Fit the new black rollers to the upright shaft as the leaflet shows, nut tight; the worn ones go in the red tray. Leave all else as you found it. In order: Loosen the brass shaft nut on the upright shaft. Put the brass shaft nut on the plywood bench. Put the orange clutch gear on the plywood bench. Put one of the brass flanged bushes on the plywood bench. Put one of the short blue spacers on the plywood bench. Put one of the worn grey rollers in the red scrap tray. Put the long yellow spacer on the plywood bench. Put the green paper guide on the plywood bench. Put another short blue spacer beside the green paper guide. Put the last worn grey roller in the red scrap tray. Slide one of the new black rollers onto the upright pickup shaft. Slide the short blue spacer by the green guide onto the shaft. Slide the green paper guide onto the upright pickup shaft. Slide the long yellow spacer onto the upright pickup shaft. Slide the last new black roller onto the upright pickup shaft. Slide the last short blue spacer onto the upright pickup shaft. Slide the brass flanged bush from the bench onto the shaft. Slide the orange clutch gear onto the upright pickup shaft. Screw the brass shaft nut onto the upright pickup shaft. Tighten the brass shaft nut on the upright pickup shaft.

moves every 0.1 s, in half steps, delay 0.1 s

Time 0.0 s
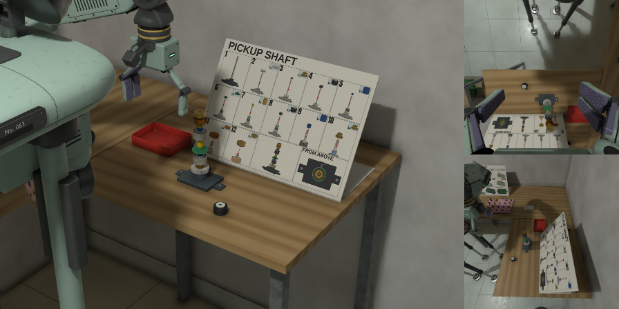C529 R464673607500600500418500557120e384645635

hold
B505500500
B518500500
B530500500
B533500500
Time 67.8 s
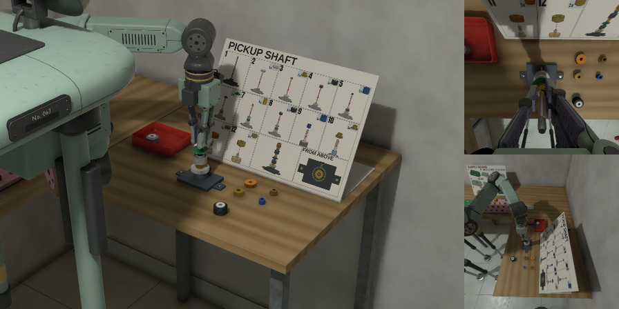C529 R484713650500600500583500444013e394657653

hold
hold
R500490500
R500468500
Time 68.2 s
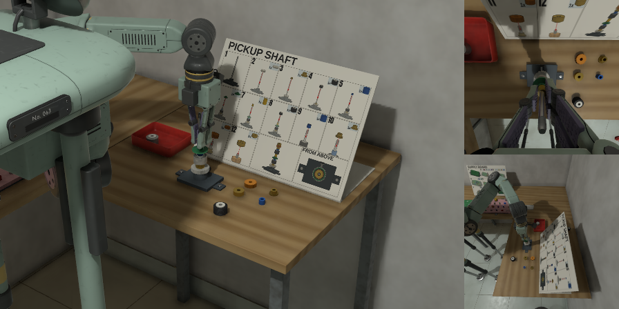C529 R484712650500600500583500444012e394656653

R500444500
R500424500
R500416500e509472489
R500416500
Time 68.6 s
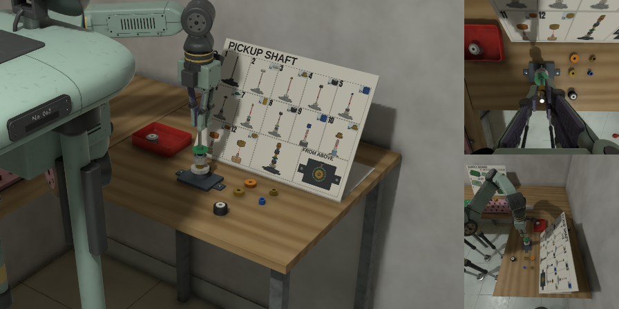C529 R484697650500600500583500444012e394651650

R511426487
R531442465e545490514
R547468443e560498520
R558502428e566492516
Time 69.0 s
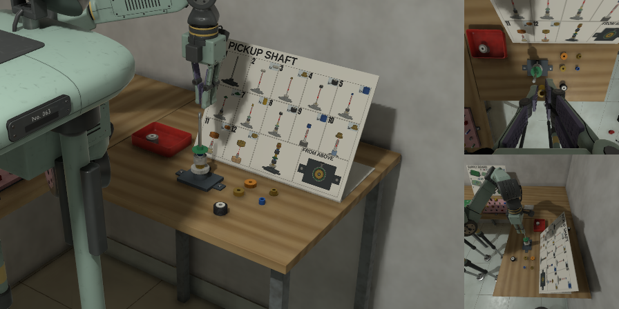C529 R490685643500600500583500444012e403647651

R559530426e571512526
R556552431e567524528
R551570439e560526522
R543578446e561544528
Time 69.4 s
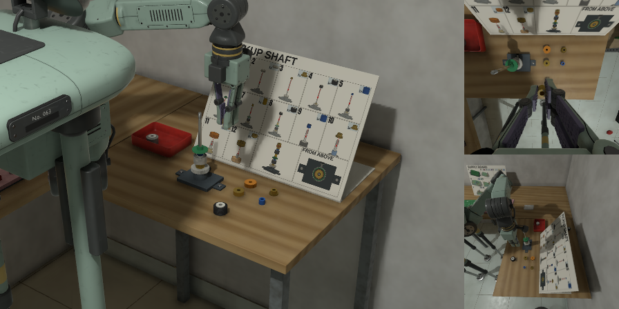C529 R502697626499600500583501444012e418650656

R540584450e559550529
R536590454e552538517
R530590461e545530510
R525592468
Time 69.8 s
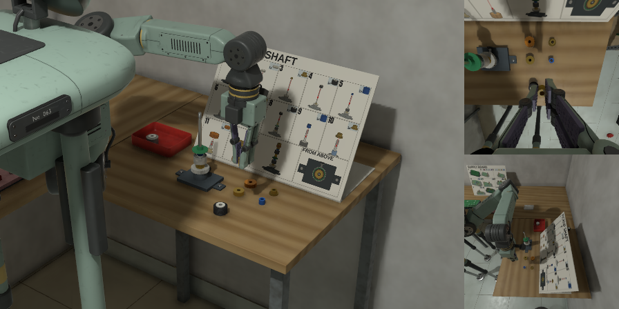C529 R510716617499600500583501444012e430659660

R520596476
R513596485
R505580493
R500550498
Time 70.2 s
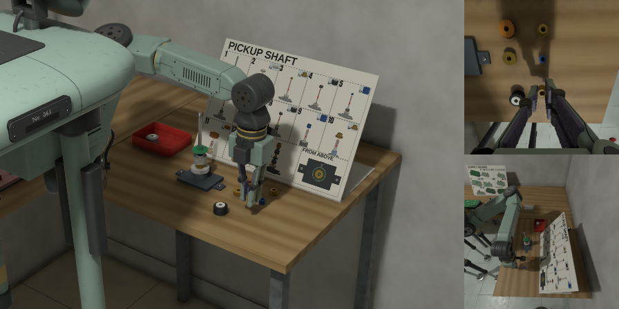C529 R512735614499600500583500444012e436666662

R498526500
R500510502
hold
R500502500
hold
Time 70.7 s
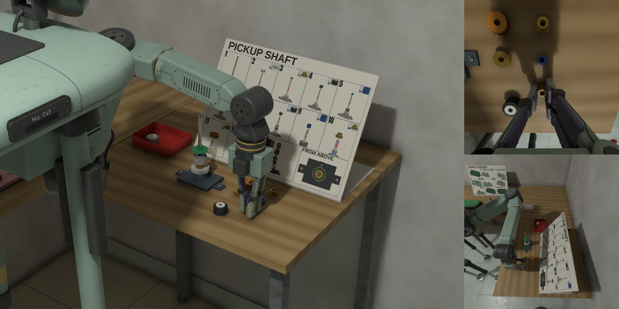C529 R512737614500600500583500444012e436667662

R500502500500500500512
hold
hold
hold
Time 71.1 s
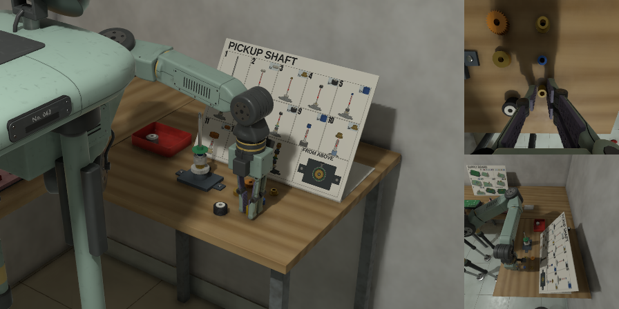C529 R512737614500600500583500444025e436667662

hold
hold
R500484500
R500456500
R495428507500500500507
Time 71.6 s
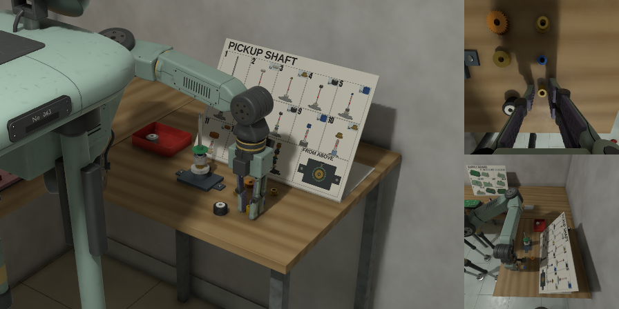C529 R512733614500600500583500444025e436665662

R489406515e475468492
R482398524
R473398535
R464404544
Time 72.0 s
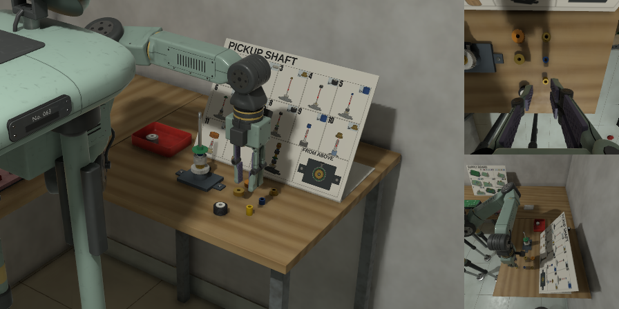C529 R509714618500600500583500444032e428658660

R460410550
R457416556
R452424563
R444436571e441504493
